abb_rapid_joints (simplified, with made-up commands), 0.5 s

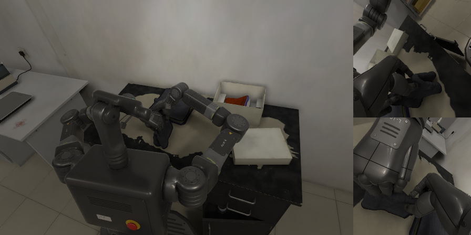R joints 94 26 -73 93 98 -68 -16, 502 21 113, -8 3 -100, 15 99 2, 6, tips 15 24 125, 18 45 124, 6 45 64, -10 43 57, -22 42 52. L joints 89 39 -68 122 89 -67 -23, 416 20 114, 22 -5 -97, 15 99 -2, 1, tips 14 -34 125, 16 -56 126, 7 -45 64, -10 -42 57, -22 -42 52. Torso joints 150. Base. Camera -209 -303 870, 68 23 -70, 22 -97 -10
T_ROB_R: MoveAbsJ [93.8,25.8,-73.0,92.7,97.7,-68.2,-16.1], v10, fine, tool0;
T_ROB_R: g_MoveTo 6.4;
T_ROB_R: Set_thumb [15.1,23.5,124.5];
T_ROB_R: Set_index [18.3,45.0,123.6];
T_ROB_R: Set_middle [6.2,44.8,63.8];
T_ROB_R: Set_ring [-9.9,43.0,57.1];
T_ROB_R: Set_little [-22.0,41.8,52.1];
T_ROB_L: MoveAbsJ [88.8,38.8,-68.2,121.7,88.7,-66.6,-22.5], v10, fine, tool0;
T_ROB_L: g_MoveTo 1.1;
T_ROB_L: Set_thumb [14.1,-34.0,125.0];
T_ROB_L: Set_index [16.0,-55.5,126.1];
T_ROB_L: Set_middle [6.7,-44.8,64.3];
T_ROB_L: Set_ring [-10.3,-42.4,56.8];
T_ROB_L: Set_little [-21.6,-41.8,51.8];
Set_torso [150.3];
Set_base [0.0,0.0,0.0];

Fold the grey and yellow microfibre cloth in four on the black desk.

T_ROB_R: MoveAbsJ [90.8,16.9,-77.9,85.3,92.7,-61.9,-16.2], v200, fine, tool0;
T_ROB_R: g_MoveTo 0.0;
T_ROB_R: Set_thumb [15.3,32.5,122.7];
T_ROB_R: Set_index [18.8,39.1,121.2];
T_ROB_R: Set_middle [6.2,44.8,63.9];
T_ROB_R: Set_ring [-10.0,43.0,57.0];
T_ROB_R: Set_little [-21.1,41.4,51.4];
T_ROB_L: MoveAbsJ [81.5,49.8,-69.8,122.4,89.9,-61.4,-35.2], v200, fine, tool0;
T_ROB_L: g_MoveTo 0.0;
T_ROB_L: Set_thumb [15.4,-44.5,121.8];
T_ROB_L: Set_index [17.6,-45.3,122.3];
T_ROB_L: Set_middle [6.7,-44.8,64.4];
T_ROB_L: Set_ring [-10.5,-42.2,56.5];
T_ROB_L: Set_little [-21.1,-41.8,52.0];
Set_torso [149.3];
